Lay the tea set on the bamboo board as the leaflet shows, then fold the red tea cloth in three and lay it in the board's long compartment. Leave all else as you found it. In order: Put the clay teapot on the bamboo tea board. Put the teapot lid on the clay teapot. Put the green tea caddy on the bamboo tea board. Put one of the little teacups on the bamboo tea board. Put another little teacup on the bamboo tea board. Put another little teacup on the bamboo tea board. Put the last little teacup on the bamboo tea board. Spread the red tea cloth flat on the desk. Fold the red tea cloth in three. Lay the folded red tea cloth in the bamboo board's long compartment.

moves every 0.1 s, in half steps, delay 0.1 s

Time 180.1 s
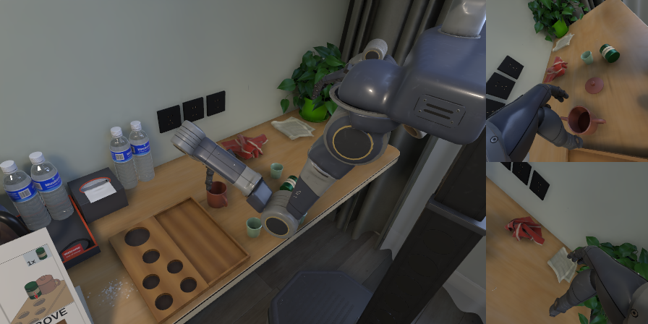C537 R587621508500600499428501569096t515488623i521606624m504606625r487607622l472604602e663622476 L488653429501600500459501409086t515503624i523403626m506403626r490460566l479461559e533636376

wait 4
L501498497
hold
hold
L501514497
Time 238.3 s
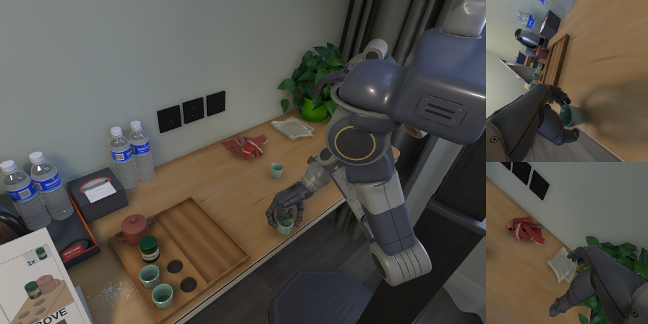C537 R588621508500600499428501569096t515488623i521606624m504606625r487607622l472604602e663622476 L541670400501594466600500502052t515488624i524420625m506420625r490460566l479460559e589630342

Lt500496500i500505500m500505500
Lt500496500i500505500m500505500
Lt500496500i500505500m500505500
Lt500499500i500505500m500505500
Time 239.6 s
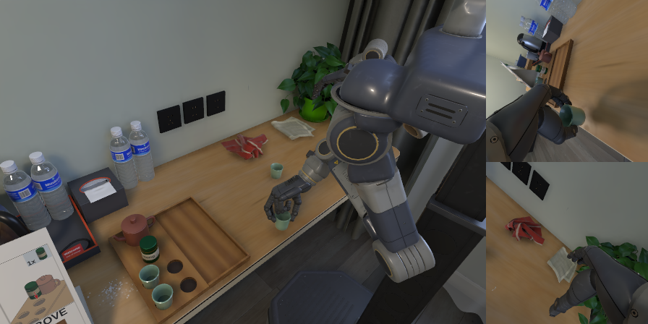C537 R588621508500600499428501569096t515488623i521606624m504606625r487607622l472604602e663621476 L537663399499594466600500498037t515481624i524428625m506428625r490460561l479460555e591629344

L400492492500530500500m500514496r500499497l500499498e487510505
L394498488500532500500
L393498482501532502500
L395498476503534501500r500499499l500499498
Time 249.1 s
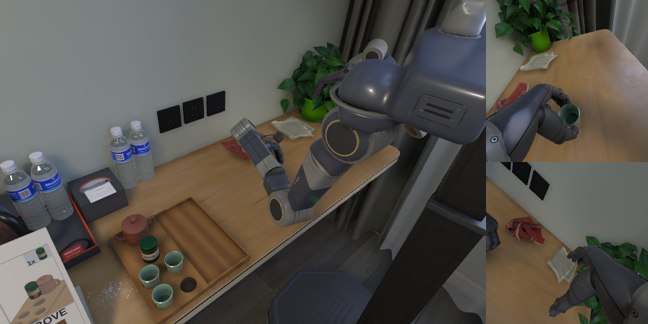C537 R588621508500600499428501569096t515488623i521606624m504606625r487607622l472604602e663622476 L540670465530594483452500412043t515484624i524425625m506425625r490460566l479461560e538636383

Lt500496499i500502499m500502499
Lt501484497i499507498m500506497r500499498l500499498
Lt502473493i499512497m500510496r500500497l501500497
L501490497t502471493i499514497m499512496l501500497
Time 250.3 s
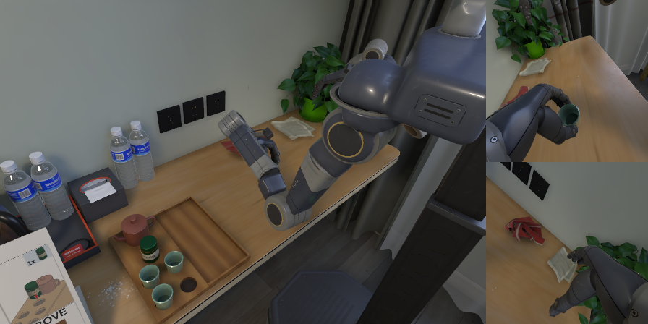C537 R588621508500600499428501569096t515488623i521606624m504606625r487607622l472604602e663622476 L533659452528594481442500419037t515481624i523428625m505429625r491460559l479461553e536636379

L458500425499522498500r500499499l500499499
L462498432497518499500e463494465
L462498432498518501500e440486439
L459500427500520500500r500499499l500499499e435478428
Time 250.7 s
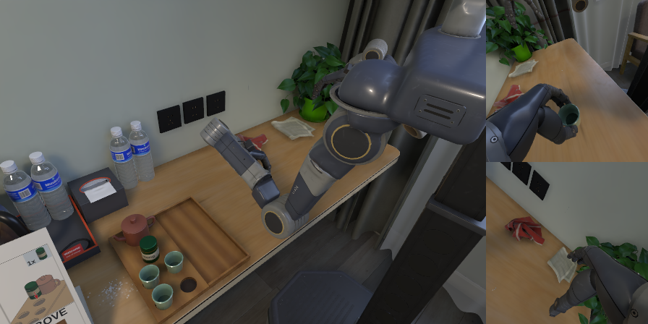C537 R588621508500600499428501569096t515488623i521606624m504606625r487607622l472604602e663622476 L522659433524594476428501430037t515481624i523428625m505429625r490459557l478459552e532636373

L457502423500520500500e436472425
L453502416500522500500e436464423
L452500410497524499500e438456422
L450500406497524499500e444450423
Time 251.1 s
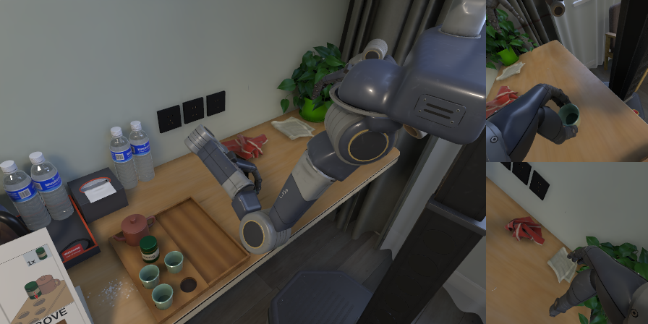C537 R587621508500600499428501569096t515488623i521606624m504606625r487607622l472604602e663622476 L512659416519594473418500443037t515481624i523428625m505429625r490458556l478458551e519630357

L450500406500524500500e451446429
L450500409500524500500e456442435
L450500409500524500500e462440441
L451498411500524500500e467440447
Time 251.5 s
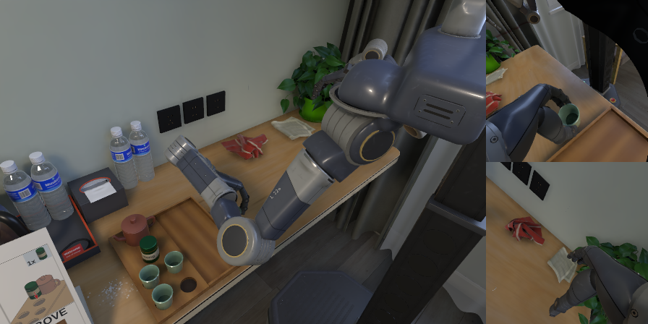C537 R587621508500600499428501569096t515488623i521606624m504606625r487607622l472604602e663622476 L502659398515594470410500457037t515481624i523428625m505429625r490458556l478458551e508619341

L451498411498524501500e473440453
L451498411498524501500e473434458
L452498410500524500500e471424459
L451500408500524500500e471416466
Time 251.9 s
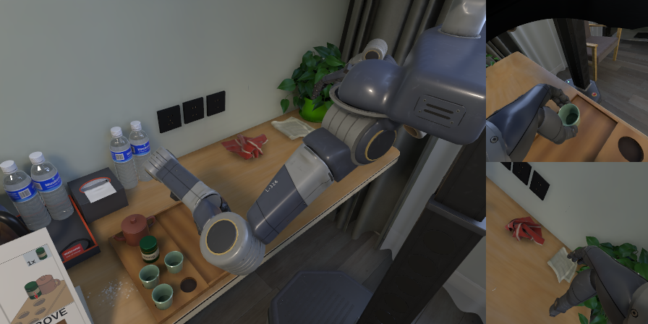C537 R587621508500600499428501569096t515488623i521606624m504606625r487607622l472604602e663622476 L490659378509594467404500474037t515481624i523428625m505429625r490458556l478458551e502605329

L451500413500522500500e473418476
L457504423500520500500e477430487
L466512436500518500500e482448496
L479518461500512500500e485466506
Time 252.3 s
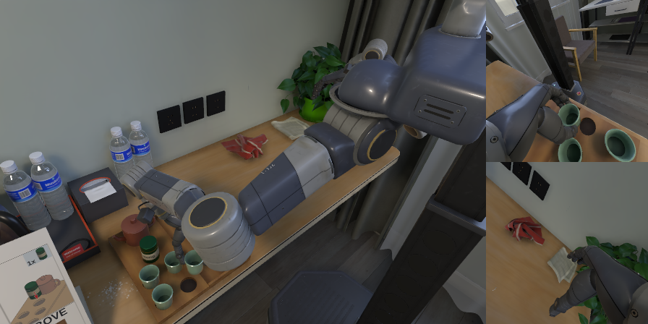C537 R587621508500600499428501569096t515488623i521606624m504606625r487607622l472604602e663622476 L479659359503594466400500491037t515481624i523428625m505429625r490458556l478458551e497588323

L491518482e490480507
L499510494e496492505
hold
hold
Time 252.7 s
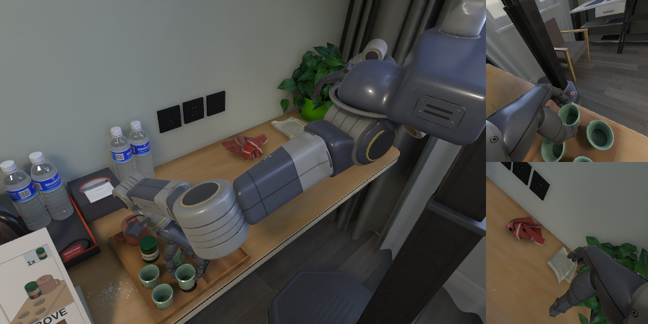C537 R587621508500600499428501569096t515488623i521606624m504606625r487607622l472604602e663622476 L475663351501594466400500498037t515481624i523428625m505429625r490458556l478458551e494583324

hold
hold
L504498503
hold
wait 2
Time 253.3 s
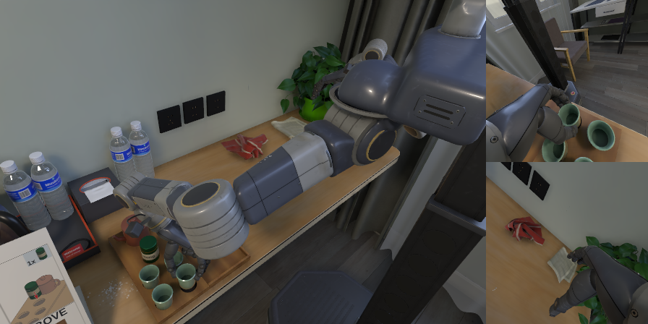C537 R587621508500600499428501569096t515488623i521606624m504606625r487607622l472604602e663622476 L475663352501594466400500498037t515481624i523428625m505429625r490458556l478458551e494583324

L504508500
L506518499
L504522498
L502520499
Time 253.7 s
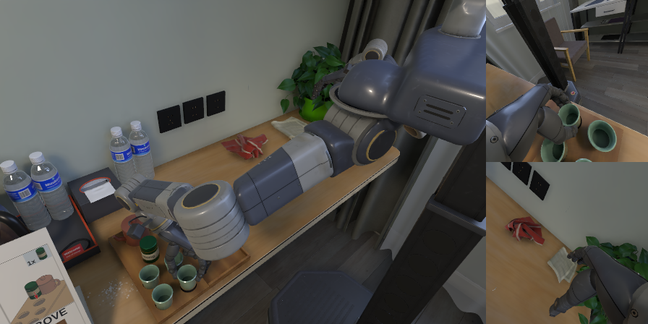C537 R587621508500600499428501569096t515488623i521606624m504606625r487607622l472604602e663622476 L476665352501594466400501498037t515481624i523428625m505429625r490458556l478458551e495584324

L502512499
hold
hold
hold
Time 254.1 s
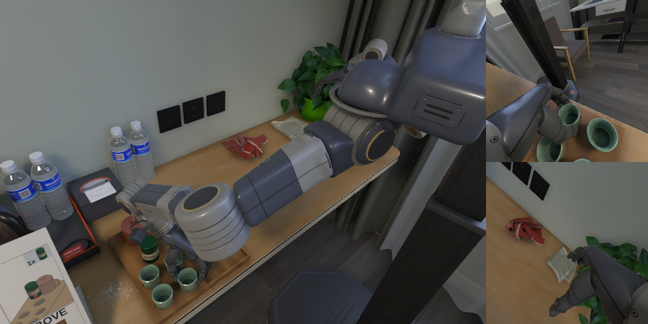C537 R587621508500600499428501569096t515488623i521606624m504606625r487607622l472604602e663622476 L476668352501594466400500498037t515481624i523428625m505429625r490458556l478458551e495586325

Lt501479495i499511498m501509498r500499500
Lt500493499i500504499m500503499
Lt500501500i500499500m500499500r500501500
Lt500502500i500498500m499498500r500501500
Lt500503500i499497500m500497500
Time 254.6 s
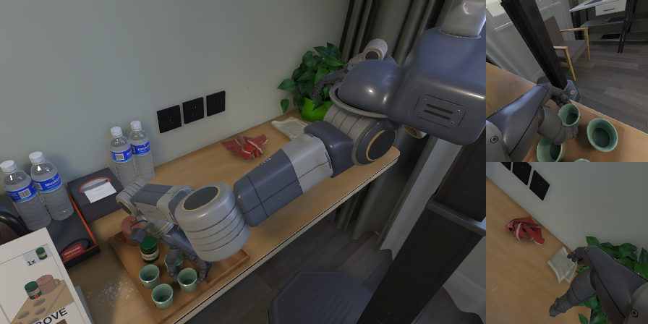C537 R587621508500600499428501569096t515488623i521606624m504606625r487607622l472604602e663622476 L476668352501594466400500498040t515482624i524427625m506428625r490458556l478458551e495586325

Lt500504500i500496500m500496500
Lt500508500i500491500m500491500r500500503l500502504
Lt500506500m501492500r500501503l500501503
Lr500501507l501502506
Ll500500503
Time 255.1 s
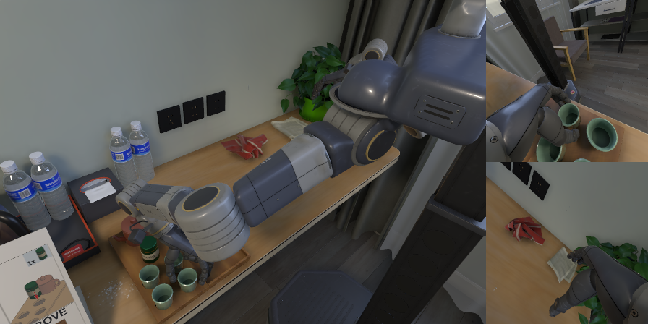C537 R587621508500600499428501569096t515488623i521606624m504606625r487607622l472604602e663622476 L475668351501594466400500498056t515490624i524418625m506419625r490459559l478459553e495586325

R500500500 L502496499m500499500l500500503
R492500502500494500500 L502480504r500500502l500500502
R480498506500488500500 L502460508r500500502
R465498512501480502500 L502442517501500502500t500499500e494468494
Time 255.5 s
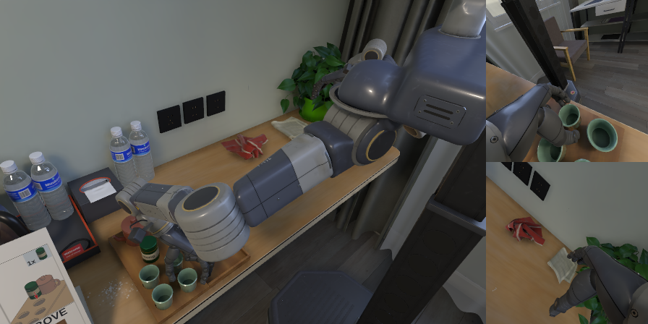C537 R586621508500600499427501568096t515488623i521606624m504606625r487607622l472604602e662621477 L476667352501594466400501498059t515491624i524416625m506417625r490460564l478460558e495585325

R454500515501472502500 L505436531504498500500l501500501e490454498
R446500517501468502500 L509458563512492501500r500500501e486466512
R441500520501466502500 L512486591519486501500l500501501e485498524
R436500520501464502500 L514498603521484500500e486518530
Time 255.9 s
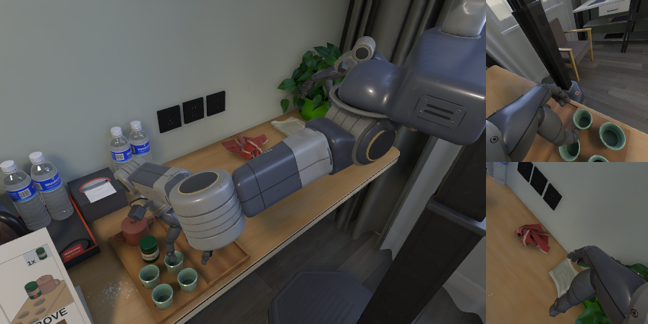C537 R576621511500600500415500553096t515488623i521606624m504606625r487607622l472604602e659618484 L476655360501596470400500495059t515490624i524416625m506416625r490460566l479460559e493578325

R438498519501464502500 L514498603521484500500e490522528
R440500518502464504500 L514498603522484502500e492522527
R440504518502464504500 L514500603522484504500e491522530
R438510519501464502500 L514498603521486505500e494526531
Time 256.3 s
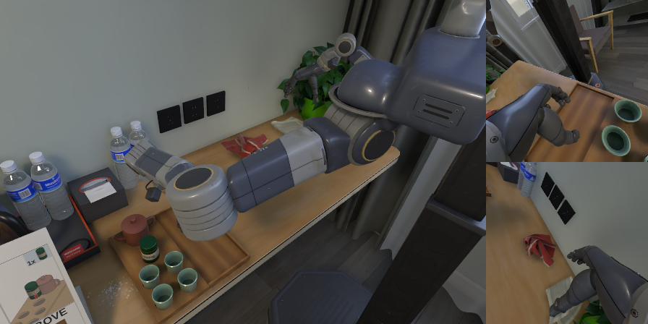C537 R562621516499600500404499527096t515488623i521606624m504606625r487607622l472604602e651612494 L479655384503599486401501483059t515490624i524416625m506416625r490460566l478461560e490582331

R438516519501464502500 L516498603521486505500e496534531
R438528519502464504500 L516500603521484505500e498532530
R440540518502466504500 L514500603522484507500e497526533
R444560518501468502500 L514498603522484507500e496522536
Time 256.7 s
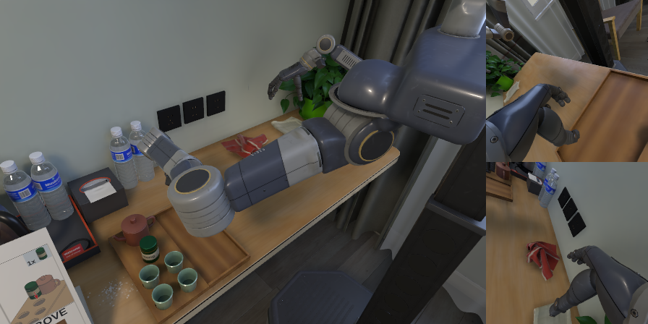C537 R548626521498600500400498499096t515488623i521606624m504606625r487607622l472604602e641607500 L482655407501600501404501472059t515490624i524416625m506416625r490460566l478461560e489588338

R450578517501470502500 L516498603522484507500e496522539
R464590512501478502500 L517500604522486507500e496520540
R477594508501486502500 L517500604521486509500e497520542
R488588502501492502500 L516500603519484510500e498518544
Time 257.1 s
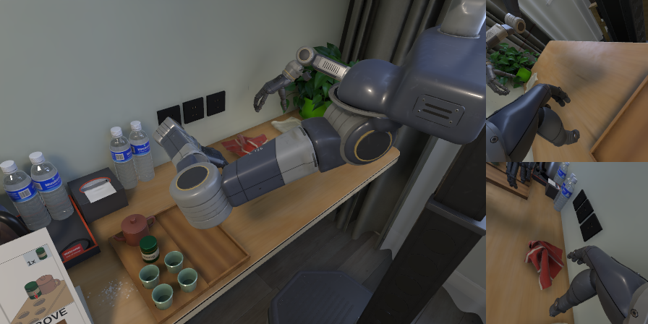C537 R536642524497600499403497478096t515488623i521606624m504606625r487607622l472604602e630608500 L485655431495599516408502461059t515490624i524416625m506416625r490460566l478461560e488592346

R496574500501496502500 L518498602521484509500e500518547
R500554500 L516498603521484509500e500516552
R502536499 L516500603519484510500e502514555
R502516499 L514502603518484513500e503514562
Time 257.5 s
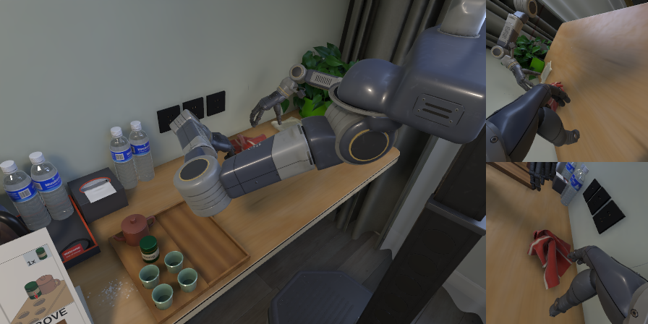C537 R534659525497600499404497474096t515488623i521606624m504606625r487607622l472604602e627613497 L488655455486595529413502450059t515490624i524416625m506416625r490460566l478461560e488596356

L515500605519484515500e505510565
L517500604518486513500e509508568
L517500604518486513500e511504571
R501500497 L515502605519484515500e515502576
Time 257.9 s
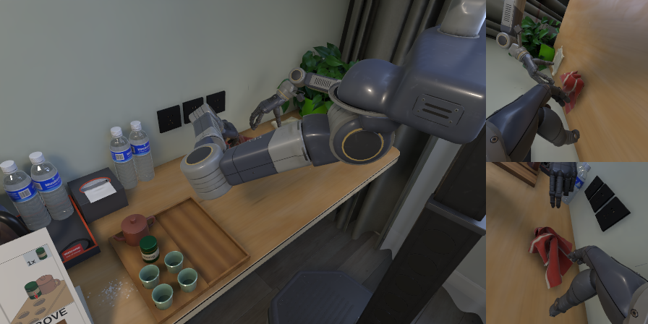C537 R534661525497600499404496474096t515488623i521606624m504606625r487607622l472604602e627613496 L490655479474588539419502441059t515490624i524416625m506416625r490460566l478461560e489598370

L514502603519484515500e520500580
L515508592516486514500
L512514578513488511500
L508522550509492509500
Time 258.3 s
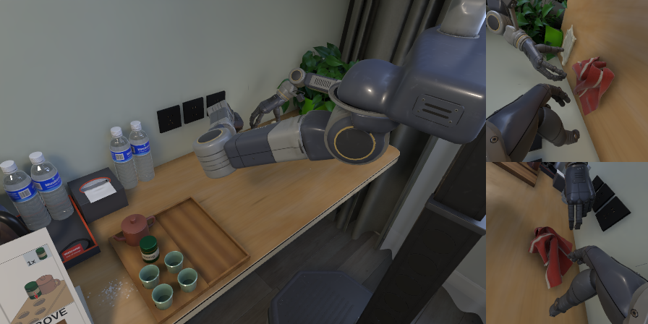C537 R534661525497600499403496474096t515488623i521606624m504606625r487607622l472604602e627613496 L493656502461580546426503432059t515490624i524416625m506416625r490460566l478461560e493598387

L502524521
L500516504502498504500
hold
L500500496
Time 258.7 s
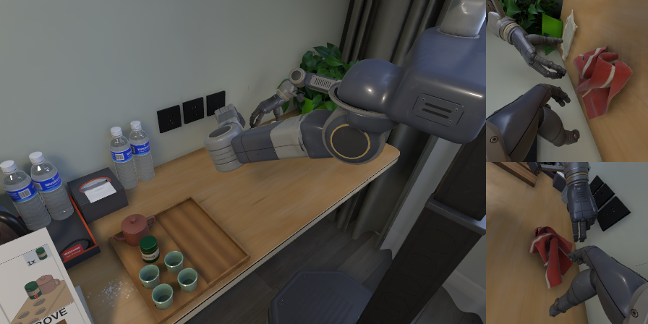C537 R535661525497600499403496474096t515488623i521606624m504606625r487607622l472604602e627613496 L494660510457577547429503430059t515490624i524416625m506416625r490460566l478461560e497600394

hold
hold
hold
R503496496 L500496496
hold
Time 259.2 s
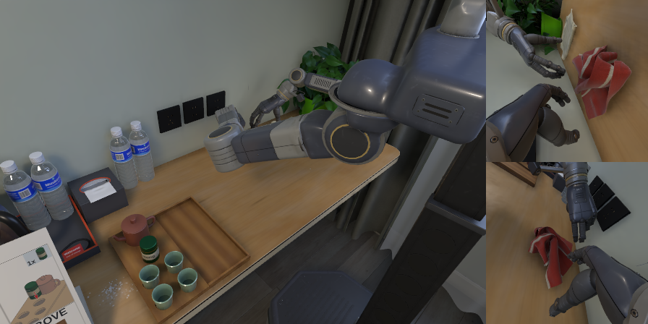C537 R535661525496600499403496474096t515488623i521606624m504606625r487607622l472604602e627613496 L494661510456576547429503429059t515490624i524416625m506416625r490460566l478461560e497600394

hold
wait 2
Lt500502501i499497501m500505499
Lt500509501i496489501m499518490
L502498495t500516500i494483500m499536470
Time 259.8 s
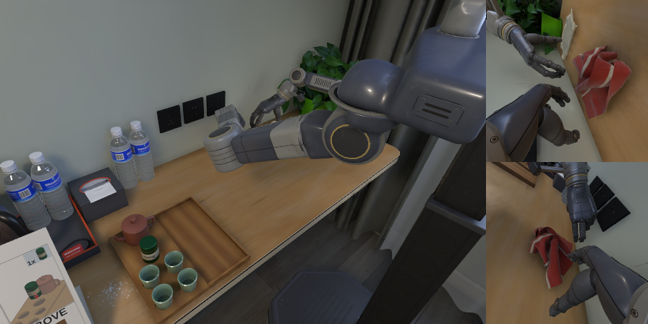C537 R535661525497600499403496474096t515488623i521606624m504606625r487607622l472604602e627614496 L494660509456576547429503429060t515492625i523414626m506420624r490460566l478461560e497600394

Lt501518498i494484498m500531460
L501498497t500513498i495490497m501518463
hold
hold
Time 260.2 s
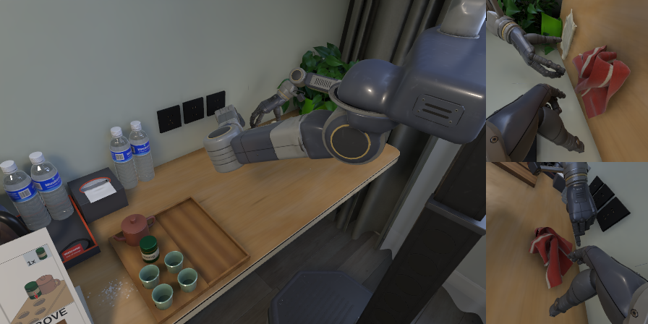C537 R535661525497600499403496474096t515488623i521606624m504606625r487607622l472604602e627614496 L494660509456576547429503429070t515511623i516396624m506456579r490460566l478461560e497600393

Lm500501497
hold
Rr500499500 Lm500500499
Ri501500500m501500500r500480501l501492504
Ri502500500m502500500r501448487l503463506
Ri502500500r502438457l507439486 Lt501500500
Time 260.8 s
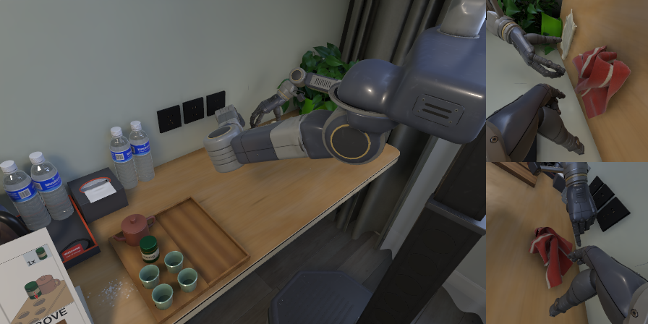C537 R535661525497600499403496474096t515488623i521606624m504606625r487601622l472603603e627614496 L494660509456576547429503429070t514512623i515396624m506457574r490460566l478461560e497600393

Rr502459447l506448460
Rl504474456
Rr501499488
Rr501500498
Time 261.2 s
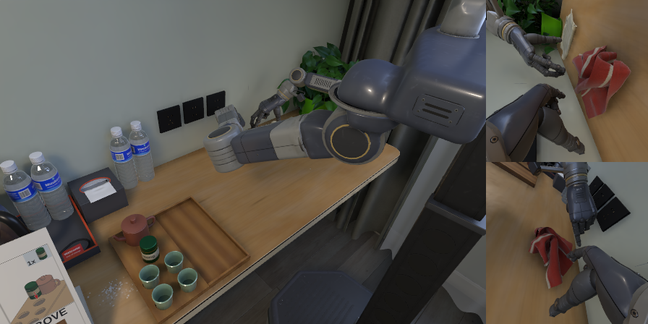C537 R535661525497600499403496474096t515488623i523606624m506606625r489540575l479539578e627614496 L494660509456576547429503429070t515512623i515396624m506457574r490460566l478461560e497600393

Rr500500498l501500498
Rl501500498
Rr500500498l500501497
Rr500500498
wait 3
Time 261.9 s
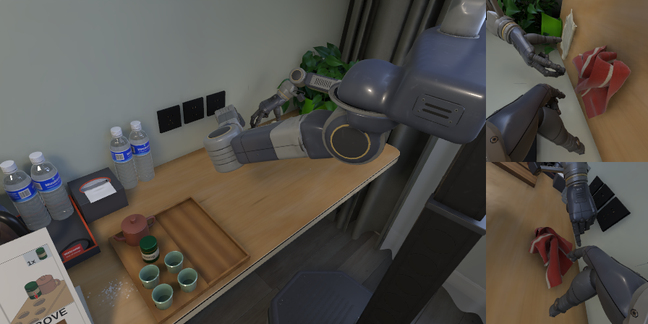C537 R535661525497600499403496474096t515488623i523606624m506606625r490540566l479539560e627614496 L494660509456576547429503429070t515512623i515396624m506457574r490460566l478461560e497600393

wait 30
Rt500502501i500496501m500498500 Lt500494502i500502501
Rt500510501i500486501m500489500 Lt500485501i500511501
Rt500511501i501486501m500488500 Lt500485501i500512501
Rt500514501i501489500m500488500 Lt500490500i500512500
Rt500512500i500489500m500488500 Lt500490500i500510500
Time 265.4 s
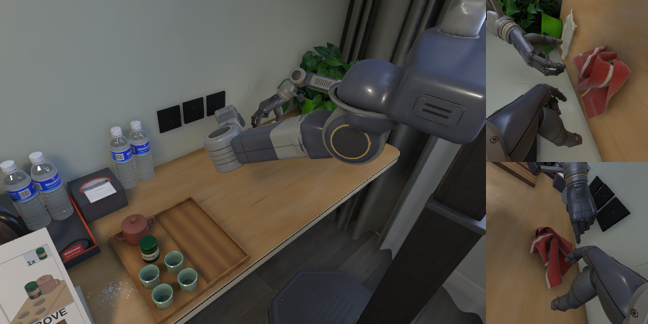C537 R535661525497600499403496474080t515498624i524591626m506595625r490540566l479539560e627614496 L494660509456576547429503429050t515497625i515408626m506457574r490460566l478461560e497600393

Rt500512500i500489500m500488500 Lt500488500i500511500
Rt500512500i500489500m500488500 Lt500489500i500511500
Rt500511500i500488500m501488500 Lt500490500i500511500
Rt500510500i500495500m501489500 Lt500492500i500505500
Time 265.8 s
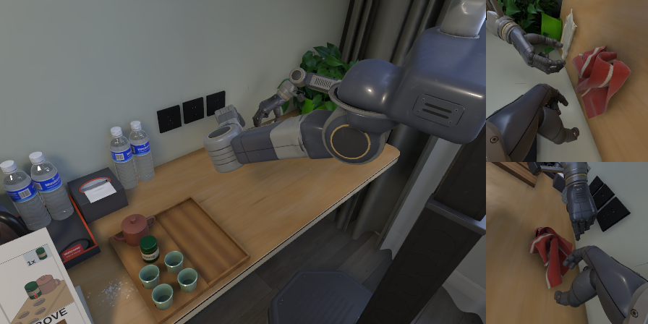C537 R535661525497600499403496474051t515513625i524578626m506580625r490540566l479539560e627614496 L494660509456576547429503429031t515485625i515422626m506457574r490460566l478461560e497600393

Rt500507500i500495500m500495500 Lt500499500i500505500
Rt500503500m500497500 Lt500497500
Rt500500499 Lt500496499i500507499r500500499
Rt500506499i499496499m500495499r500501499l500500499 Lt500498500i500501500r499500500
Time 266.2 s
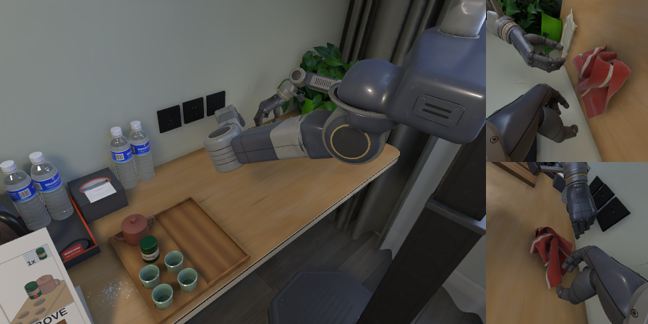C537 R535661525497600499403496474036t515521625i524571626m506572625r490540566l479539560e627614496 L494660509456576547429503429023t515480625i515428626m506457574r490460566l478461560e497600393

Rt500501500i500500499m500499500r500501500 Lt500499500
Ri500501500
R501508497 L500508504
R501520497 L496522514
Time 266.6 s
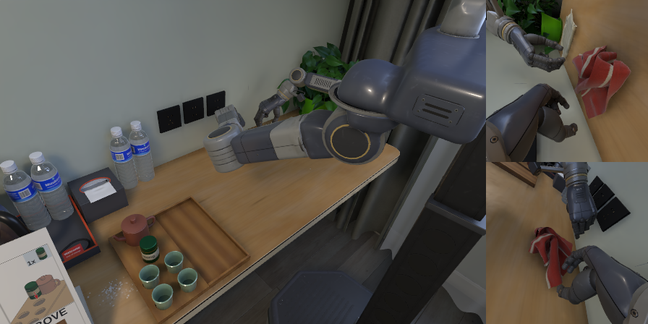C537 R535661525497600499403496474032t515523624i524571625m506570625r490541566l478539559e627614496 L494660509456576547429503429021t515478625i515428626m506457574r490460566l478461560e497600393

R499530498 L495534521
R499538498 L494542523
R499540498 L495544521
R499538498 L497542511
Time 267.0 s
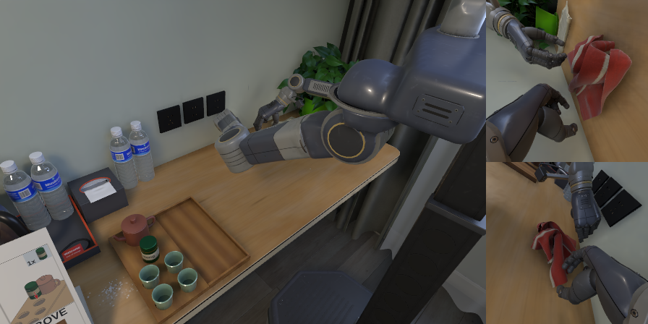C537 R534669525497600499403496474034t515522624i524571625m506571625r490541566l478539559e626615495 L492669515456577547429503429021t515478625i515428626m506457574r490460566l478461560e504605399

R501532497 L499534503
R501528497 L502528499
R501516497 L501514497
hold
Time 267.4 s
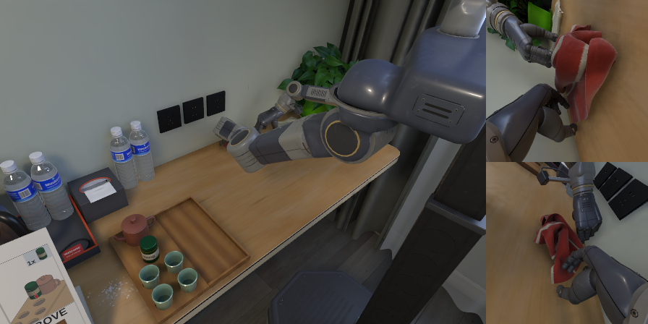C537 R534675525497600499403496474034t515522624i524571625m506571625r490541566l478539559e624617493 L492676516456577547429503429020t514478625i515428626m506457574r490460566l478461560e512609405

R501500497 L500502496t502500500
hold
Lt503500500
hold
R499502498 Lt504500500
Li499500499
hold
Rt500501500 Lt505500500
hold
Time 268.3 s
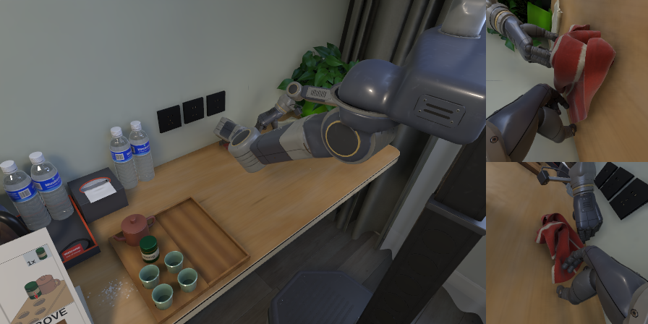C537 R534676525497600499403497474034t515522624i524571625m506571625r490541566l478539559e624617493 L492676516456576547429503429021t513478624i515428625m506457574r490460566l478461560e512609405

Rt500503500i500497500m500497500 Lt504498500i500501500
Rt500505500i500495500m500495500 Lt502496501i500503501
Ri500495500m500495500
Rt500505500i500495500m500495500 Lt502495500i500504500
Rt500505500i500495500m500495500 Lt502493500i500506500
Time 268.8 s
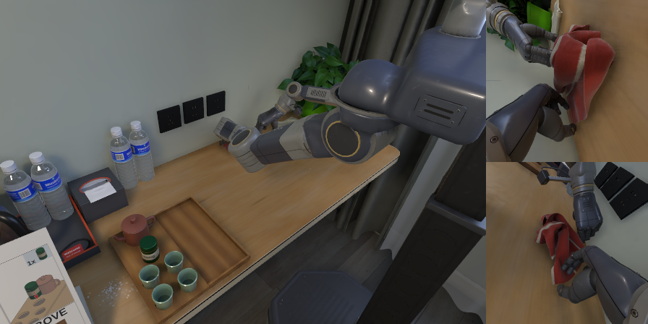C537 R534676525497600499403497474028t515524625i524567626m506567625r490541566l478539559e624617493 L492676516456576547429502429019t513477625i515430626m506457574r490460566l478461560e512609405

Rt500506500i500494500m500495500 Lt502493500i500506500
Rt500506500i500494500m500495500 Lt503494500i501506500
R501504497t500507500i500494500m500495500 Lt502493500i501507500
Rt500507500i500494500m500495500 Lt502493499i501508499
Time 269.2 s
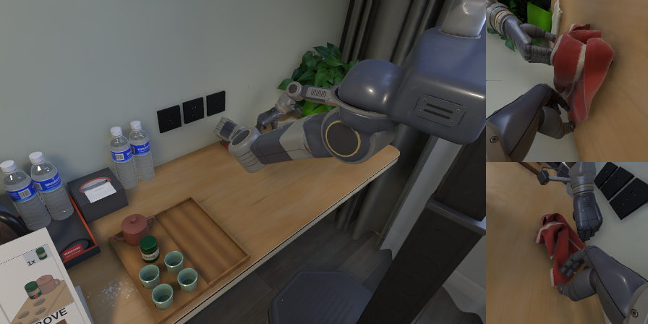C537 R534676525497600499403497474016t515528625i524560626m506560626r490541566l478539559e624617493 L492676516456576547429503429010t513471625i515435626m506457574r490460566l478461560e512609405

Rt500508499i500494500m500494500 Lt502493499i501508499
Rt500509499i500494500m500494500 Lt501494499i501508499
Rt500508499i500493499m500494500 Lt501496500
Rt500507499i500493498m500494499 Lt501497500i501507499
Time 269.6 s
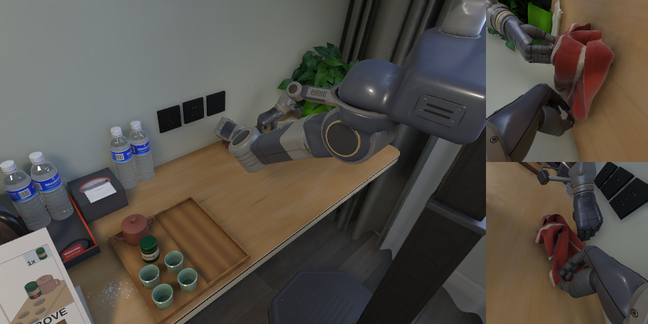C537 R535676525497600499403497474002t515535625i524553626m507553626r490541566l478539559e624617493 L492676516456576548429503430000t514464624i516441626m506457574r490460566l478461560e512609405

Rt500506500m500495500 Lt501497500i501508499
Lt500496500
Rt501509497i498496499m499496498r500500499 Lt500496500i501508498
Rt501517494i497493498m499492496r500500497l501501498 Lt500495500i501508498
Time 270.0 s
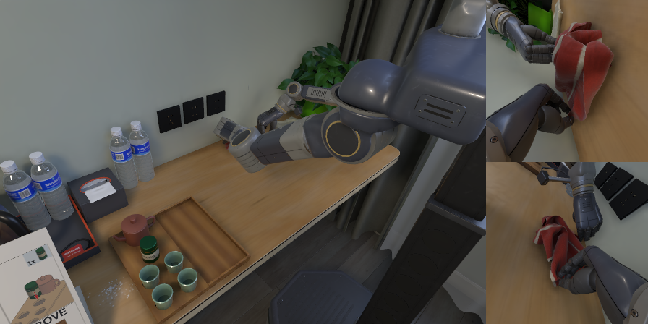C537 R534676525496600499403496474000t515536626i525549625m507549626r490541566l478539559e624617493 L492676516456576548429503430000t514461625i516444627m506457574r490460566l478461560e512609405

Rt502523491i496490496m498490494 Lt501494500i501504499
Rr500500497l501501497 Li501505498
Rt503522492r500500497 Lt502489496i502512496m500500499r500500499l501500499
Rm502492496l500500498 Lt502483493i503520493m500500497r500500497l501500497
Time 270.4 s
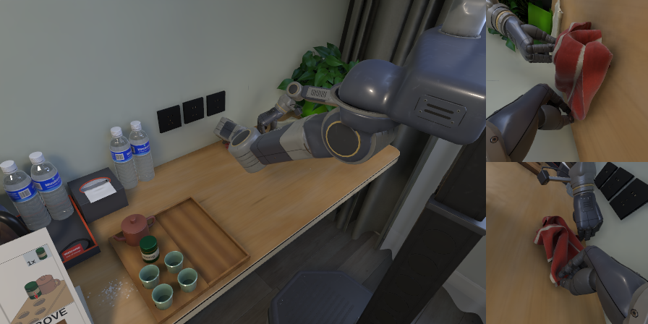C537 R534676525497600499403497474000t513538625i524549625m503547625r490541563l479540556e624617493 L492676516456576548429503429000t514460626i516444627m506457574r490460566l478461560e512609405

Rr500500497l500500498 Lt503480491i504523491
Rl500500498 Lt503480492m500500497r500500497l501499497
Rr500501497l500501498 Lm500500497r500500497l501499497
Rl500501498 Lm500500497
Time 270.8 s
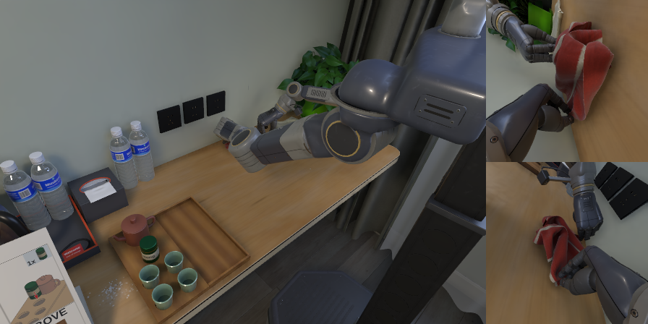C537 R534676525497600499403496474000t514538625i524548625m505547625r490541559l479540554e624617493 L492676516456576548429503430000t514461625i517445626m506456571r490460562l479461556e512609405

Rr500501498l500501498 Lm500500497r500499497l500500498
Rr500501498l500501498 Lm500500497r500499497l500500498
L499504494m500500497l500500498
R499494498r499501499 L502494490m500500497r500499497l500499498
R501480497 L505482488m500500497
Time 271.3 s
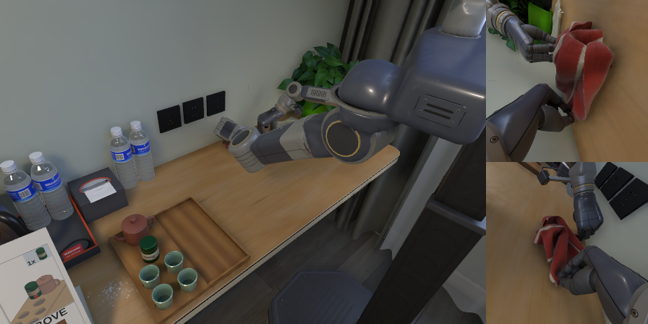C537 R534676525497600499403497474000t514538625i524548625m505547625r490542556l478542551e624617493 L492676516456576548429503429000t515461625i517445626m506456566r490459558l478460553e512609405

R501466497 L508468489t502481493i503520492m500499498l500499499e467482481
R501456497 L511456487t501486495i501514495m500499498r500499499l500499499
R501460497e503484514 L510460485t502489496i502512496
R501470497 L510472488r500499500
